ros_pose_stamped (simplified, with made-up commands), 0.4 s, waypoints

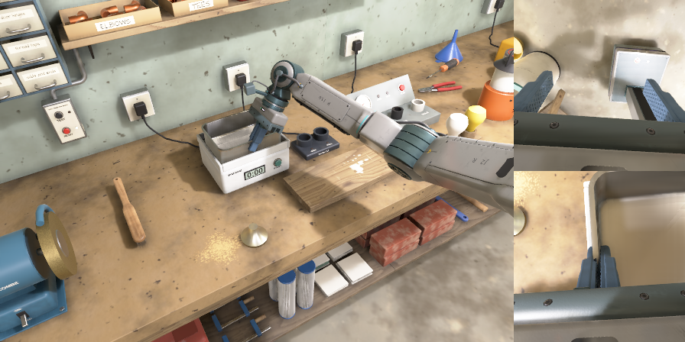R 640 -653 127, 40 40 -83, 71 -71 0, 3. L 451 377 308, 0 0 -100, 0 -100 0, 110. Camera 359 88 703, 26 -72 -64, -95 -29 -6
right_pose: {position: {x: 0.6400, y: -0.6529, z: 0.1268}, orientation: {x: -0.883, y: -0.367, z: -0.272, w: 0.112}}
right_gripper: {position: 0.0027}
left_pose: {position: {x: 0.4507, y: 0.3769, z: 0.3079}, orientation: {x: -1.000, y: 0.000, z: 0.001, w: 0.001}}
left_gripper: {position: 0.1100}

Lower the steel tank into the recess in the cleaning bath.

right_pose: {position: {x: 0.6405, y: -0.6528, z: 0.1268}, orientation: {x: -0.883, y: -0.367, z: -0.272, w: 0.113}}
right_gripper: {position: 0.0277}
left_pose: {position: {x: 0.4506, y: 0.3770, z: 0.3080}, orientation: {x: -1.000, y: 0.000, z: 0.000, w: 0.000}}
